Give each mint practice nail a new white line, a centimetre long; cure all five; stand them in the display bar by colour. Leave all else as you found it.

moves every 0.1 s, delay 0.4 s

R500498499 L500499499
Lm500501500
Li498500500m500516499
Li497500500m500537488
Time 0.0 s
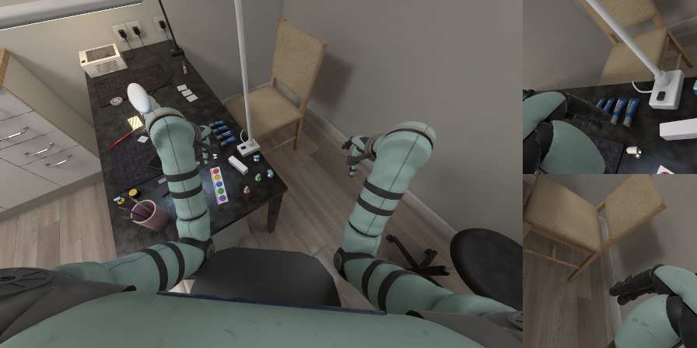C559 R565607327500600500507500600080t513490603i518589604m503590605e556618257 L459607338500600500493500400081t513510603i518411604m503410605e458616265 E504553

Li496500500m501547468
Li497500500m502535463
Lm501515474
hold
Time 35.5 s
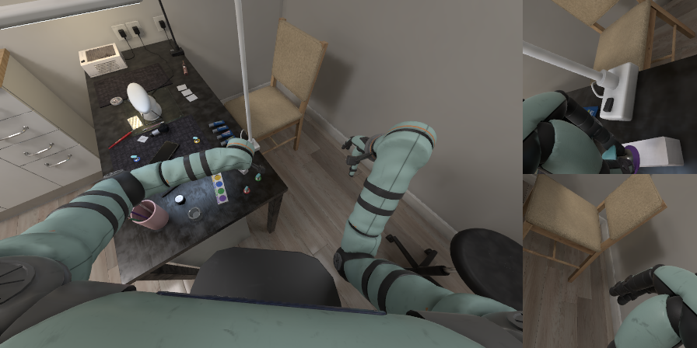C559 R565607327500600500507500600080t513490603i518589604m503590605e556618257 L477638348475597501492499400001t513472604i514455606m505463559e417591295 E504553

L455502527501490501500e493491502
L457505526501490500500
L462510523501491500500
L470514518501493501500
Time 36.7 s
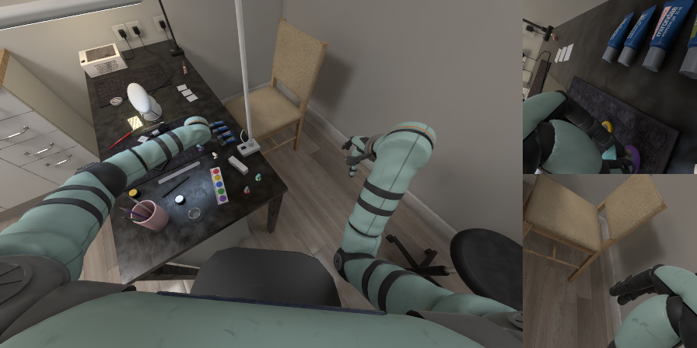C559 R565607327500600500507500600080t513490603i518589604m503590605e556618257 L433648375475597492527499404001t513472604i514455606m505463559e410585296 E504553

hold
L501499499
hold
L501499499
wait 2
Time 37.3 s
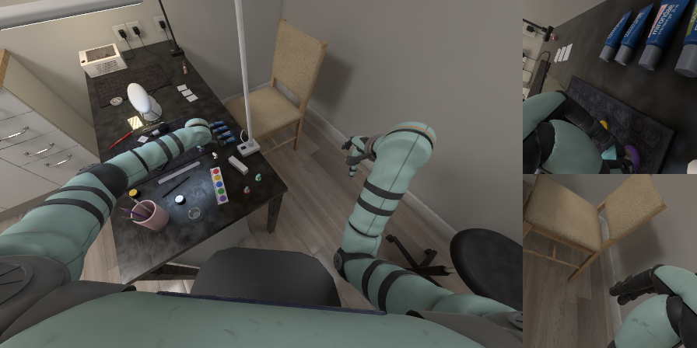C559 R565607327500600500507500600080t513490603i518589604m503590605e556618257 L433649375475597492527499404001t513472604i514455606m505463559e410586296 E504553

Lt500498499
Lt500499500i500501500
Lt500501500i500499500
Lt500501500i500498500
Lt500502500i500497500
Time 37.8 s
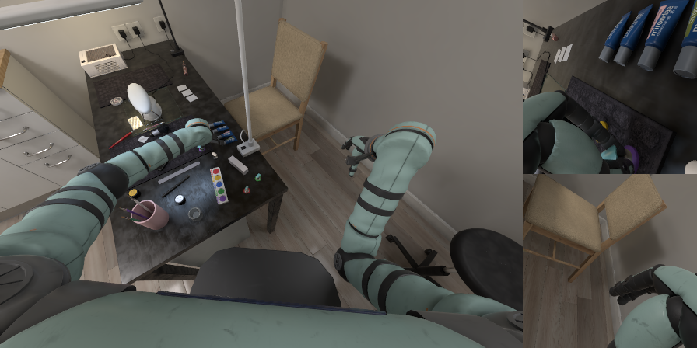C559 R565607327500600500507500600080t513490603i518589604m503590605e556618257 L433649375475597493527499404001t513473604i514455606m505463559e410586296 E504553

Lt500503500i499496500
Lt500506500i499491500m500500501
Lt500510500i499482499m500500502
Lt500509500i499483499
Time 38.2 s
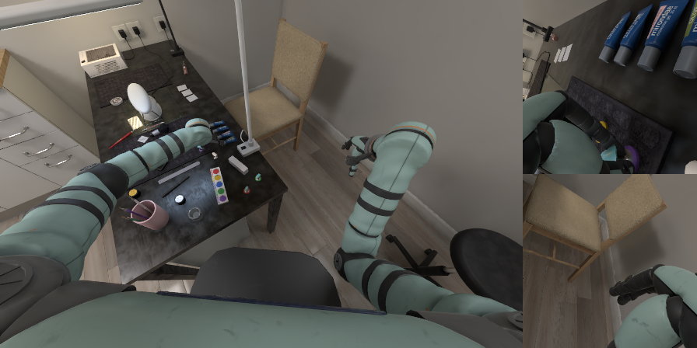C559 R565607327500600500507500600080t513490603i518589604m503590605e556618257 L433649375475597493527499404002t513474604i514455605m505463559e410586296 E504553

Lt500505500i500491500m500500502
Lt500501500i500499501m500500502
Lt500499500
hold
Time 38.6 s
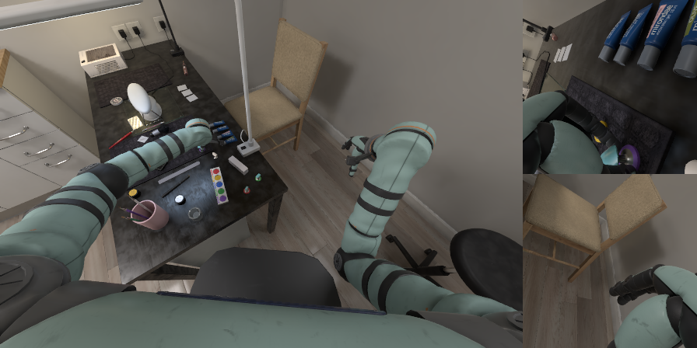C559 R565607327500600500507500600080t513490603i518589604m503590605e556618257 L433649375475597492527499404013t513480604i513446605m505463560e410586296 E504553

hold
hold
hold
hold
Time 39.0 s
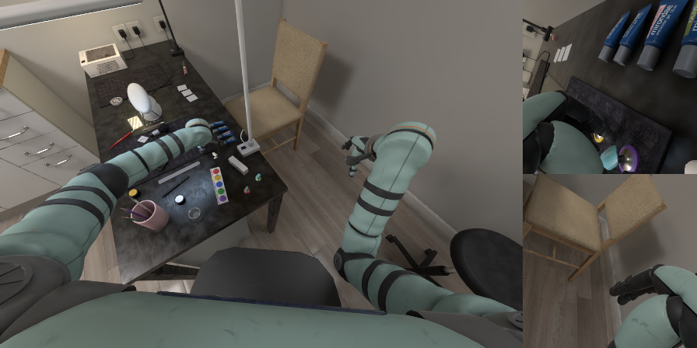C559 R565607327500600500507500600080t513490603i518589604m503590605e556618257 L433649375475597492527499404021t513484604i513437606m505464562e410586296 E504553

hold
L500497499
L500491499
L501484499
L502478499
L503474500
L504476500e497490505
L504481500
L503489500
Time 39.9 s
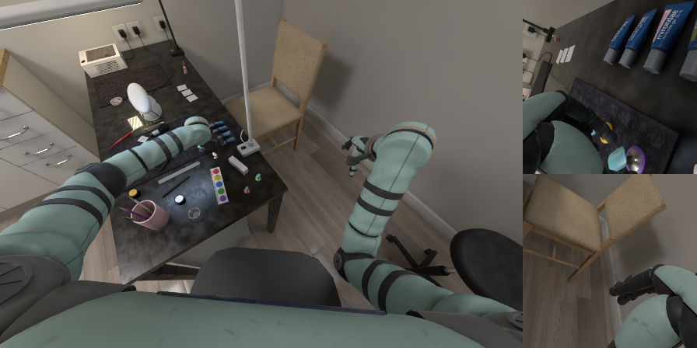C559 R565607327500600500507500600080t513490603i518589604m503590605e556618257 L433646375475597493527499404020t513483604i513438606m505463562e409585296 E504553

hold
hold
hold
hold
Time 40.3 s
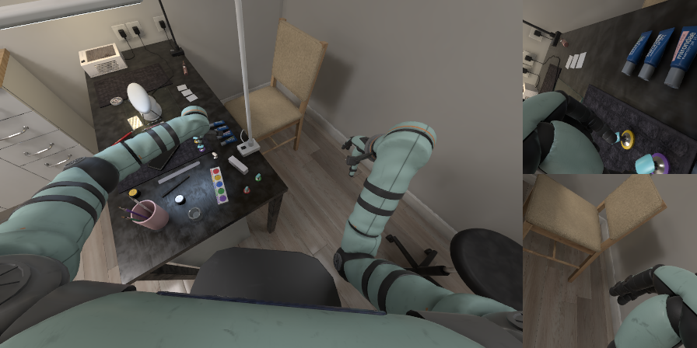C559 R565607327500600500507500600080t513490603i518589604m503590605e556618257 L435637376475597493527500404020t513483604i513438606m505463562e407581297 E504553

hold
L500498499
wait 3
Le505511496
L501498499e510522492
Le514525490
Le516524490
Le518523490
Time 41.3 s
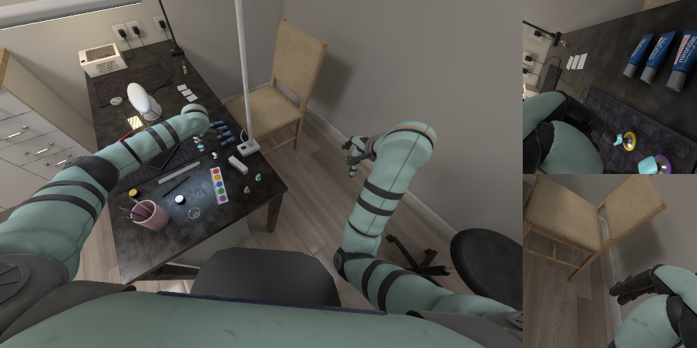C559 R565607327500600500507500600080t513490603i518589604m503590605e556618257 L435636376475597492527499404020t513483604i513438606m505463562e407581297 E504553

L500499498e515517493
Le508508497
hold
hold
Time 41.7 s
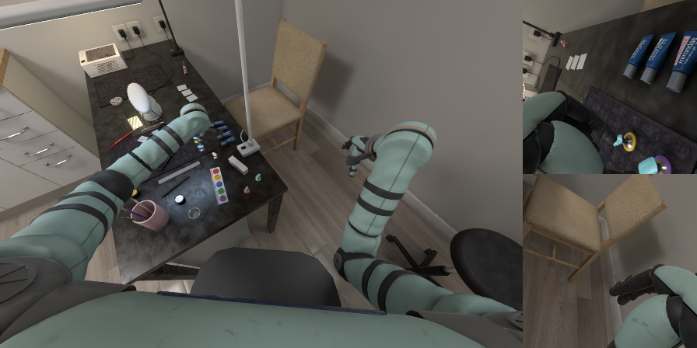C559 R565607327500600500507500600080t513490603i518589604m503590605e556618257 L435636376476597492527499404020t513483604i513438606m505463562e413591293 E504553

L511492497501498499500t500499500i500502500
L523485494501497499500t500498500i500503500
L533480492502496498500t500497499i500505499m500500499
L540476490502495497500t500499500i500502500m500500501
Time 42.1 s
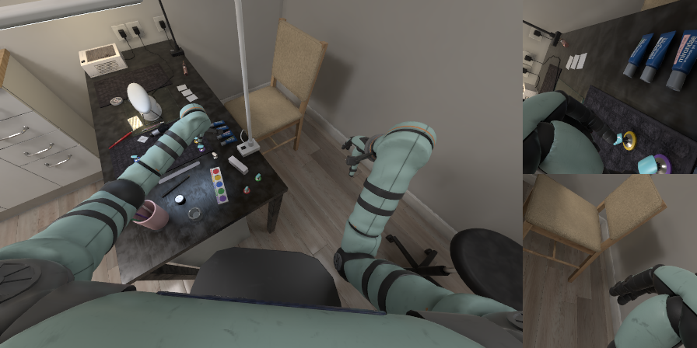C559 R565607327500600500507500600080t513490603i518589604m503590605e556618257 L435636376476597492527499404020t513483604i513438606m505463562e416596291 E504553

L542476486502494497500t500497500i500504500m500500499
L542479481502493497500t500500501i500499500m500500501e531508500
L542484475502493496500
L540489470502493496500
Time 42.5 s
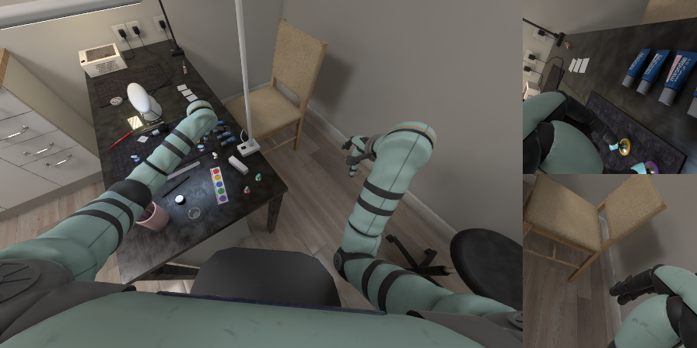C559 R566607327500600500507500600080t513490603i518589604m503590605e556618257 L444631374478597493531500405017t513482604i513441605m505464562e421597291 E504553

L536495465502492496500
L532501461502492496500
L527507458502492495500e525520470
L522513456502493496500e518519466
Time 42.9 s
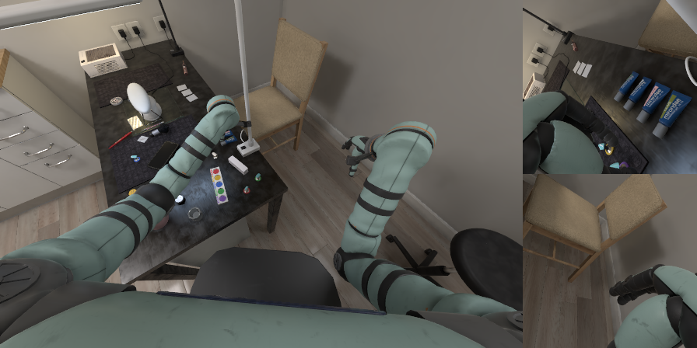C559 R565607327500600500507500600080t513490603i518589604m503590605e556618257 L462622366484599495540502408016t513481605i513442605m505464562e435602290 E504553

L516518455501494497500e511519462
L510521455501494497500e505518461
L507522459501494497500e500515464
L505520465501495497500
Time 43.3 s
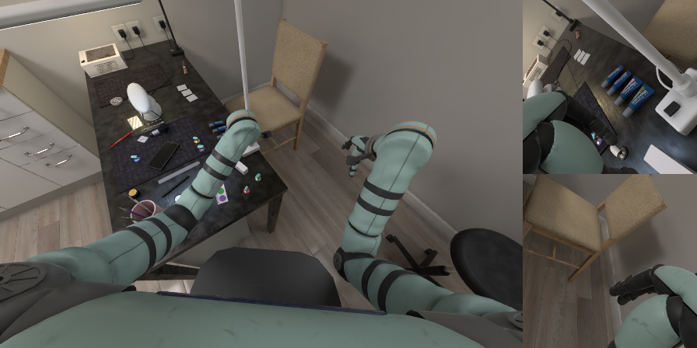C559 R565607327500600500507500600080t513490603i518589604m503590605e556618257 L477623350492600497551502414016t513481605i513441605m505464563e448611279 E504553

L503515473500497498500
L502509482500498499500
L501504490
hold
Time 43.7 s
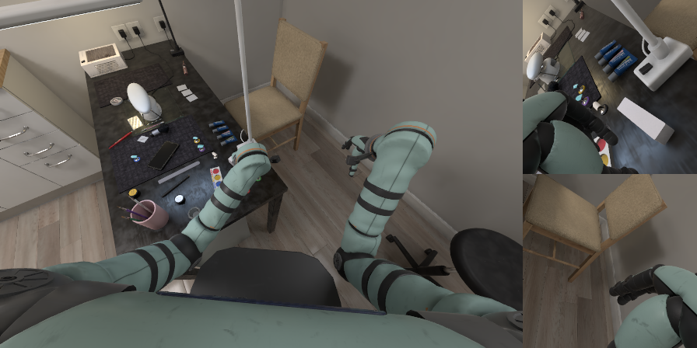C559 R565607327500600500507500600080t513490603i518589604m503590605e556618258 L482631331497600500559502419016t513481605i513441605m505464563e451618262 E504553

hold
hold
hold
hold
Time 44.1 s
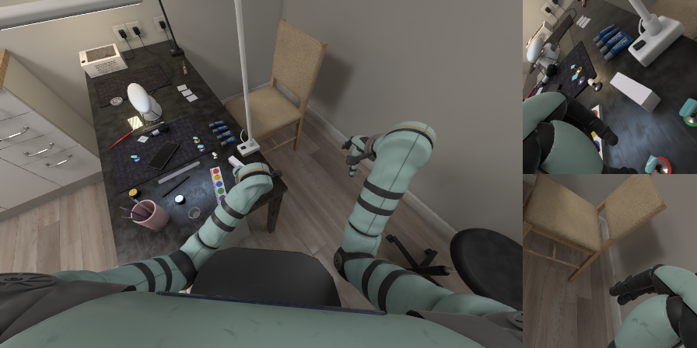C559 R565607327500600500507500600080t513490603i518589604m503590605e556618258 L484636323499600501562501421016t513481605i513441605m505464563e450621254 E504553

L499499500
hold
L499499499
L499499499
hold
L500500499501500499500t500498499i500502500
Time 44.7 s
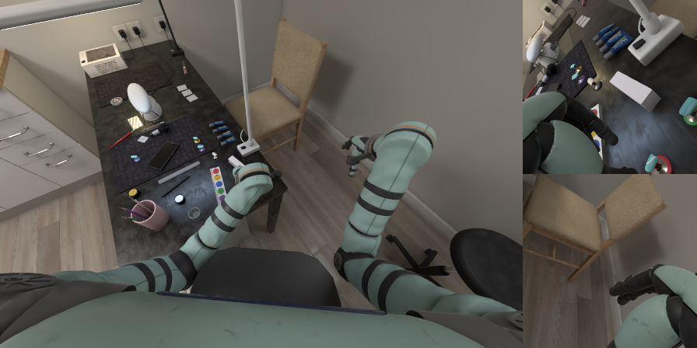C559 R565607327500600500507500600080t513490603i518589604m503590605e556618258 L483637323499600501562501421016t513481605i513441605m505464563e450621254 E504553

L500504499504498494500t500495499i500503500m500500499
L500509499508497489500t500498500i500501500m499500500
L500513499510496487500t500497500i500502500m500500499
L500515499510496487500t500501500i499500500m500500501e469501497
L500517499506498492500m500500501e476499500
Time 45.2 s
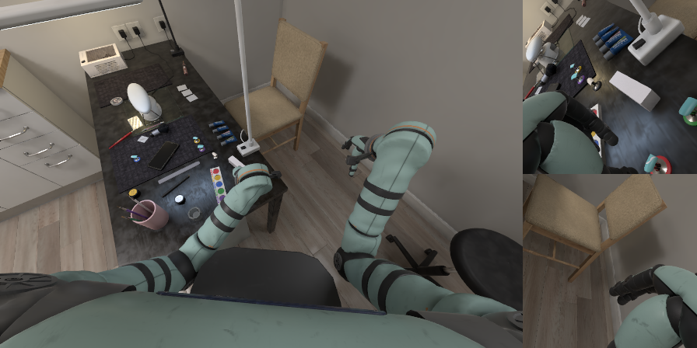C559 R565607327500600500507500600080t513490603i518589604m503590605e556618258 L483637323501600502562501422015t513480604i513442605m505464563e449621254 E504553

L500517500502499497500i500499500e486499501
L500514500
L500509499
Lm500500499
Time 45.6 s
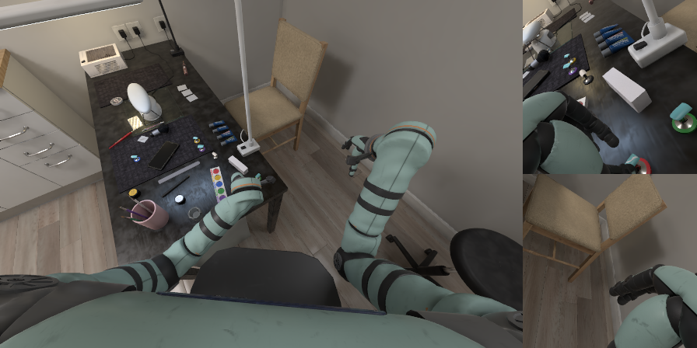C559 R565607327500600500507500600080t513490603i518589604m503590605e556618258 L484644324518597516566500425012t513478604i513443605m505464562e438622252 E504553

hold
hold
Lt500496500i500505500
hold
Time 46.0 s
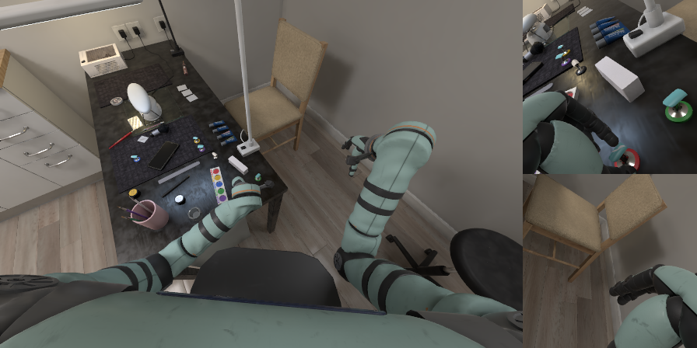C559 R565607327500600500507500600080t513490603i518589604m503590605e556618257 L484650324519597517567500426013t513479604i513442605m505464563e434622252 E504553

Lt500496500i500505500
Lt499497500i500505500
Lt499497500i500505500
Lt500497500i501505500
Lt500496500i501505500
